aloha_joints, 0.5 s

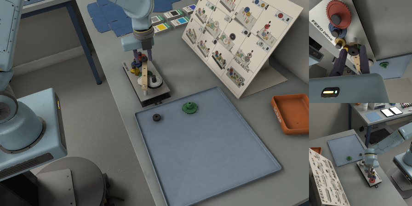R joints -15 31 -21 100 -3 60 74, 570 4 84, 1 0 -100, 98 -20 1, 33. Torso joints 404. Base. Camera 396 -674 589, 16 67 -73, 92 -36 -12
[-0.266, 0.536, -0.364, 1.740, -0.049, 1.052, 1.292, 0.46, 0.404, 0.000, 0.000, 0.000]

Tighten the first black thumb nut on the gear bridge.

[-0.077, 0.499, -0.052, 1.765, -0.240, 1.015, 0.317, 0.46, 0.404, 0.000, 0.000, 0.000]
